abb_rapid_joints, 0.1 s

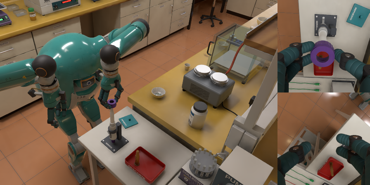R joints 146 90 -86 102 119 -108 -87, 441 -306 301, 0 1 -100, -68 73 1, 39, tips 0 -29 145, 12 28 146, -12 28 146. L joints 153 31 -94 70 -51 92 162, 472 -78 272, -1 0 -100, -6 100 0, 28, tips 0 23 145, 12 -22 146, -12 -23 146. Torso joints 379. Base. Camera 1100 -540 968, -55 54 -64, 68 73 3
T_ROB_R: MoveAbsJ [145.7,90.2,-86.3,101.5,119.1,-108.4,-87.0], vmax, fine, tool0;
T_ROB_R: g_MoveTo 39.4;
T_ROB_R: Set_thumb [0.0,-28.9,145.4];
T_ROB_R: Set_index [11.5,27.6,146.3];
T_ROB_R: Set_middle [-11.5,27.6,146.4];
T_ROB_L: MoveAbsJ [152.7,30.5,-93.8,70.3,-51.2,91.8,162.2], vmax, fine, tool0;
T_ROB_L: g_MoveTo 28.3;
T_ROB_L: Set_thumb [0.0,23.0,145.3];
T_ROB_L: Set_index [11.5,-22.1,146.3];
T_ROB_L: Set_middle [-11.5,-22.7,146.4];
Set_torso [378.7];
Set_base [0.0,0.0,0.0];

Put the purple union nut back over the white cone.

T_ROB_R: MoveAbsJ [145.4,91.1,-86.1,101.4,118.7,-109.0,-87.9], vmax, fine, tool0;
T_ROB_R: g_MoveTo 39.3;
T_ROB_R: Set_thumb [0.0,-29.0,145.3];
T_ROB_R: Set_index [11.5,28.1,146.3];
T_ROB_R: Set_middle [-11.5,27.2,146.4];
T_ROB_L: MoveAbsJ [152.0,30.8,-97.3,74.7,-51.0,86.3,170.6], vmax, fine, tool0;
T_ROB_L: g_MoveTo 13.3;
T_ROB_L: Set_thumb [0.0,3.4,138.3];
T_ROB_L: Set_index [11.5,-7.6,141.6];
T_ROB_L: Set_middle [-11.5,-5.8,140.5];
Set_base [-0.1,0.1,0.0];
